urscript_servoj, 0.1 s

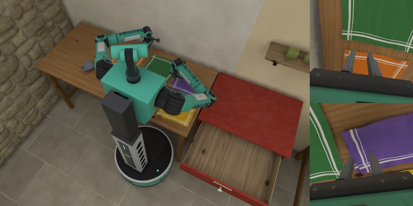R joints 48 21 -69 96 51 -96 66, 530 -45 844, 0 0 -100, -1 -100 0, 36. L joints 67 45 -76 86 74 -85 -47, 646 293 921, 1 -1 -100, -100 -5 -1, 28. Torso joints 717. Base. Camera -536 -533 2385, 43 29 -85, 51 -86 -4
servoj([0.8367, 0.3615, -1.2040, 1.6688, 0.8965, -1.6785, 1.1519]) # right
rq_move(172) # right
servoj([1.1634, 0.7782, -1.3295, 1.5047, 1.2853, -1.4875, -0.8224]) # left
rq_move(190) # left
set_torso([0.717])
set_base([0.000, 0.000, 0.0000])

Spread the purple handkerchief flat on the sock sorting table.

servoj([0.8256, 0.3579, -1.2114, 1.6517, 0.8833, -1.6596, 1.1450]) # right
